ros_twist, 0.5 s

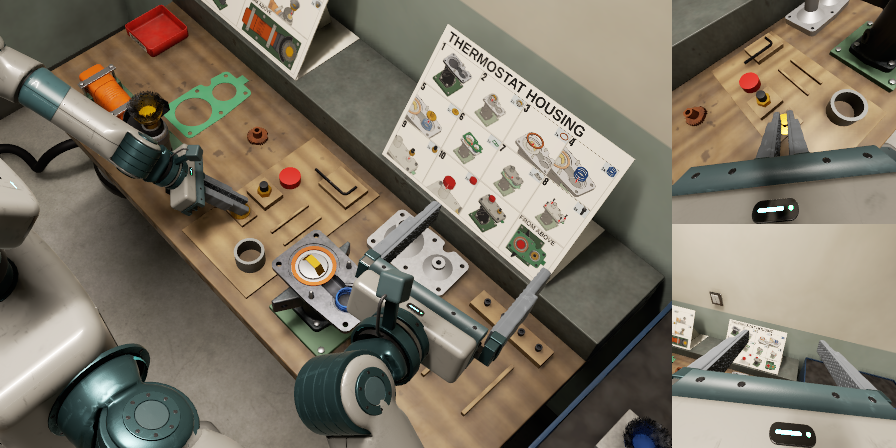R 460 -382 1483, 95 12 -29, 13 -99 0, 128. L 530 194 877, 52 -39 -76, -60 -80 0, 12. Base. Camera 32 -588 2234, 38 38 -84, 71 -70 0

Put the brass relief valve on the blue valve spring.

right_twist: {linear: {x: 0.000, y: 0.000, z: 0.000}, angular: {x: 0.00, y: 0.00, z: 0.00}}
right_gripper: {position: 0.128}
left_twist: {linear: {x: -0.004, y: -0.084, z: 0.131}, angular: {x: 0.00, y: 0.00, z: -0.01}}
left_gripper: {position: 0.006}
cmd_vel: {linear: {x: 0.000, y: 0.000}, angular: {z: 0.000}}
